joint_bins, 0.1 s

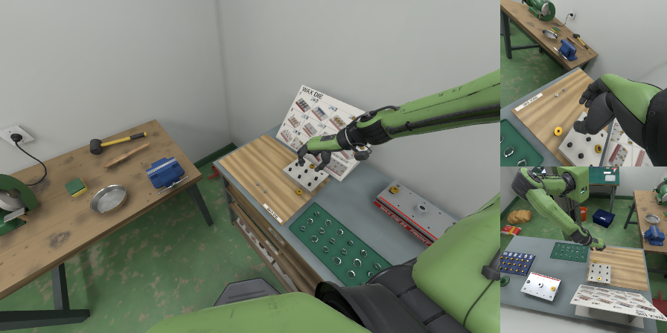R joints -37 129 111 18 97, 470 -280 199, -3 5 -100, 68 73 2, 38, tips 15 20 124, 23 73 125, 7 73 125, -10 40 66. Torso joints 748. Base. Camera 126 -12 648, 63 -10 -77, -15 -99 0

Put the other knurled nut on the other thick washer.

128 128 128 128 128 100 128 128 128 128 128 128 128 128 128 128 128 128 124 128 128 128
